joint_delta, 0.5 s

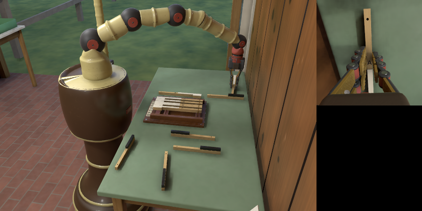R joints -32 66 12 43 0 59 119, 719 437 846, 0 0 -100, -100 -6 0, 11. Torso joints 277. Base. Camera 832 -1145 1640, -31 80 -52, 94 35 -3

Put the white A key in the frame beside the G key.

R501480499510500511499489 B500500500
